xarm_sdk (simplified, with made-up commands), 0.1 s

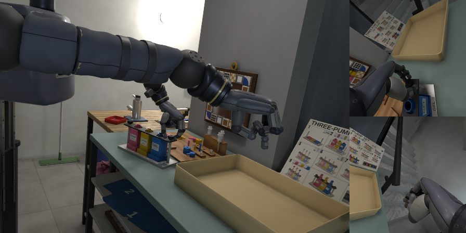R 687 -331 296, 43 1 -90, 90 -1 43, 0, tips 21 44 80, 18 47 124, 6 44 75, -10 40 66, -22 39 60. L 482 196 129, -1 0 -100, -99 16 1, 22, tips 28 -29 123, 23 -68 125, 4 -65 124, -10 -41 56, -22 -41 51. Base. Camera 509 -892 456, -2 98 -22, 99 5 12
right.set_servo_cartesian([687.0, -331.4, 296.1, 154.6, -0.5, 89.9])
right.set_gripper_position(0)
right.move_thumb(21.1, 43.7, 80.3)
right.move_index(17.7, 47.0, 124.3)
right.move_middle(5.8, 43.7, 74.6)
right.move_ring(-10.3, 40.2, 65.8)
right.move_little(-22.1, 39.0, 59.7)
left.set_servo_cartesian([481.8, 196.0, 128.5, 179.4, -0.2, -99.3])
left.set_gripper_position(196)
left.move_thumb(28.4, -29.0, 122.5)
left.move_index(22.8, -67.7, 124.8)
left.move_middle(4.4, -64.5, 123.7)
left.move_ring(-9.8, -41.1, 56.4)
left.move_little(-21.7, -41.5, 51.0)
base.move(0.0, 0.0, 0.0)

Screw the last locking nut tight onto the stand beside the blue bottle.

right.set_servo_cartesian([687.6, -331.6, 296.0, 154.6, -0.6, 89.9])
right.move_thumb(21.1, 43.9, 80.0)
right.move_index(17.5, 47.7, 124.8)
right.move_ring(-10.3, 40.2, 65.7)
right.move_little(-22.5, 38.3, 60.0)
left.set_servo_cartesian([483.8, 195.2, 128.4, 179.7, 0.3, -71.8])
left.set_gripper_position(192)
left.move_thumb(28.1, -28.4, 122.8)
left.move_index(22.9, -67.5, 125.0)
left.move_middle(4.4, -63.3, 123.9)
left.move_ring(-9.4, -41.7, 56.6)
left.move_little(-21.4, -41.5, 50.9)
base.move(0.1, 0.0, 0.0)
